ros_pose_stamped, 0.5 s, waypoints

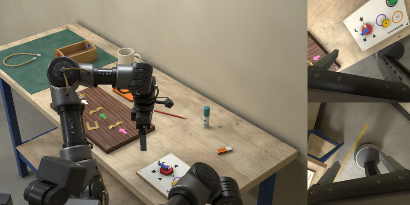R 449 84 1034, 0 0 -100, 0 -100 0, 110. L 200 616 1000, 0 0 -100, 0 -100 0, 110. Camera 379 -761 2054, -9 83 -55, 100 9 -2
right_pose: {position: {x: 0.4492, y: 0.0838, z: 1.0344}, orientation: {x: 1.000, y: 0.000, z: 0.000, w: 0.001}}
right_gripper: {position: 0.1100}
left_pose: {position: {x: 0.1998, y: 0.6160, z: 1.0002}, orientation: {x: -1.000, y: 0.002, z: -0.001, w: 0.000}}
left_gripper: {position: 0.1100}

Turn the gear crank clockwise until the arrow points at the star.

finished: true
